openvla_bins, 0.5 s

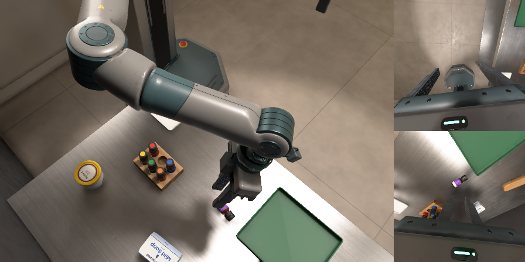R 51 150 750, -30 57 77, -2 80 -60, 34. L 331 -341 774, 0 48 88, -55 73 -39, 128. Camera 841, 0 -48 -88

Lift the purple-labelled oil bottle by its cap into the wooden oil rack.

141 143 136 133 176 182 68 128 128 128 128 128 128 255
